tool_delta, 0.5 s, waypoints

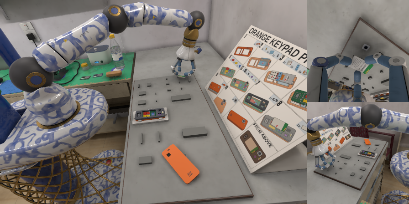R 88 410 713, -27 96 0, 7 2 -100, 35, tips 0 -24 132, 24 12 133, -23 12 133. Base. Camera 453, -8 63 77, 99 12 0

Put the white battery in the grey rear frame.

R473529482500503480485t500501500i495499498m505498498 B500500500
